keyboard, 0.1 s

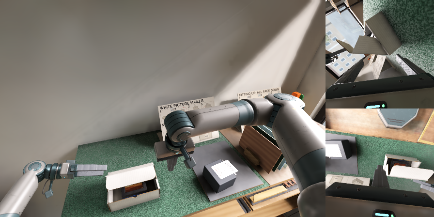R 32 518 380, -5 98 20, -96 0 -27, 0. L -291 637 447, 90 34 27, -42 83 37, 124. Base. Camera 762, 0 53 85, 100 0 0

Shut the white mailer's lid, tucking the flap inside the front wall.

R> a20 r5 s6 i1 L> d11 f3 w5 k1
